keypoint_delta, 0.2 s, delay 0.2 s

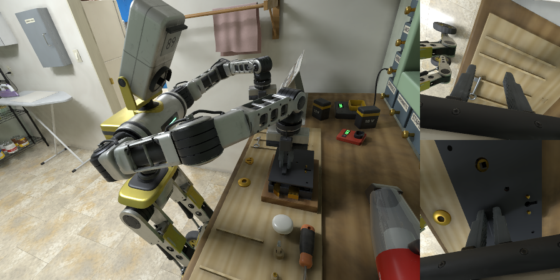R 176 441 530, -1 100 0, 92 1 -39, 12. L 177 428 876, 0 100 0, 98 0 -22, 45. Base. Camera 539, -7 52 85, 99 14 0

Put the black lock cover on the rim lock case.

R498504499515501497493501506 L500500500499500500499500500 B500500500
